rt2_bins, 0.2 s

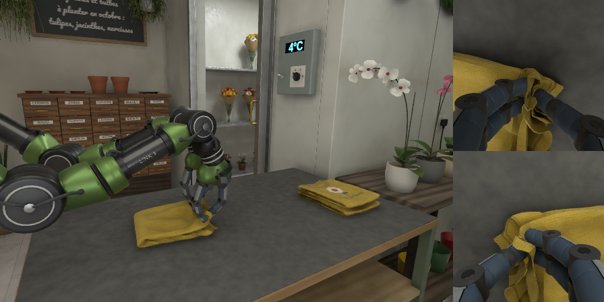R 729 -38 853, -20 4 -98, -98 -7 20, 0, tips 0 -7 146, 12 5 147, -12 7 148. L 723 82 852, -20 -6 -98, 98 4 -20, 1, tips 0 12 145, 12 -6 147, -12 -7 147. Base. Camera 571 -671 1166, 31 93 -22, 95 -32 1

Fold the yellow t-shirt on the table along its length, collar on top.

0 129 128 124 129 124 126 255 128 128 128 128 128 128 128 128 128 129 128 124 128 124 129 255 128 128 128 128 128 128 128 128 128 128 128 128
